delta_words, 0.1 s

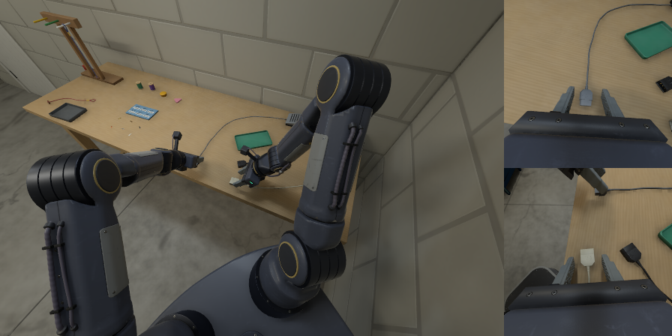R -52 650 436, -62 76 18, 28 0 96, 52. L -246 651 543, 21 72 66, 95 0 -31, 52. Camera 690, 0 80 60, 100 0 0

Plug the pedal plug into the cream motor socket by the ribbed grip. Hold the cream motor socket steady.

R left 8 down 17 away 1 tipaway 0 L down 17 away 8 tipaway 0
